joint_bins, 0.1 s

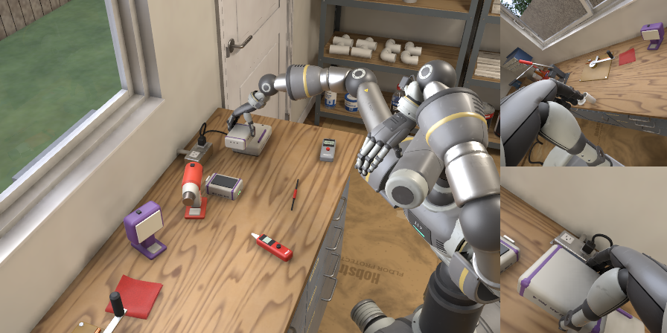R joints 74 115 -72 75 124 -42 1, 397 -746 128, 11 20 -97, 73 -68 -6, 69, tips 12 -2 105, 18 79 106, 3 79 106, -10 79 102, -23 82 89. L joints 167 17 -64 103 -66 115 -84, 365 -24 490, 0 0 -100, -100 0 0, 81, tips 13 10 103, 18 -89 104, 3 -89 105, -11 -90 102, -24 -88 86. Torso joints 172. Camera 954 702 1179, -30 -73 -61, -92 39 -3

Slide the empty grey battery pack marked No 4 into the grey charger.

134 124 120 123 135 129 120 171 128 128 128 128 128 128 128 128 128 128 128 128 128 128 128 128 128 128 128 128 128 128 255 128 128 128 128 128 128 128 128 128 128 128 128 128 128 128 128
